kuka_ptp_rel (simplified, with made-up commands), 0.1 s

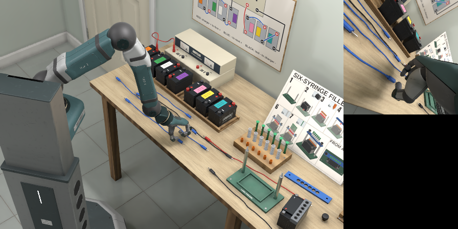R joints 69 49 120 -32 -26, 245 -487 808, -20 -21 -96, 66 -75 3, 11, tips 17 28 106, 18 66 108, 7 44 74. Torso joints 677. Base. Camera -1095 -720 2226, 71 15 -68, 22 -98 2

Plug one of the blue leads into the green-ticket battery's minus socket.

PTP_REL {A1 -0.12, A2 1.47, A3 -0.53, A4 -0.95, A5 -0.26}
GRIP(9.1)
SET_thumb({thumb_x 0.0, thumb_y 1.8, thumb_z -0.9})
SET_index({index_x 0.0, index_y -1.0, index_z -1.0})
